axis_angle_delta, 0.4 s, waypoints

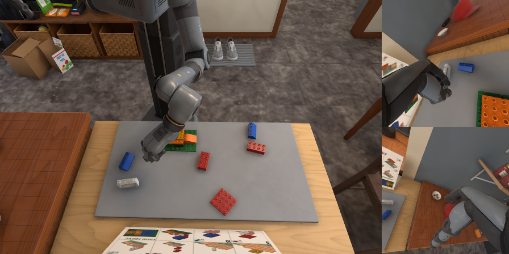R 526 43 476, 0 0 -100, 100 0 0, 96, tips 17 -13 122, 29 106 123, 6 107 125, -18 107 121. L 507 364 102, 4 -5 -100, -91 42 -5, 5, tips 17 -36 123, 25 -59 124, 6 -57 124, -14 -43 56. Base. Camera 768 633 743, -51 -27 -81, -45 89 -2

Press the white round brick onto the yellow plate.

right position: 0.0 0.0 0.0; rotation: -0.08 -0.97 -0.22 0.1; thumb: 0.0 0.0 0.0
left position: -10.4 2.4 -0.2; rotation: -0.16 -0.06 -0.99 10.6; gripper: 0.0; thumb: 0.2 -2.3 -0.9; index: -0.1 1.3 -0.5; middle: 0.0 1.1 -0.5; ring: 0.0 0.0 0.0
base: 0.0 0.0 0.0
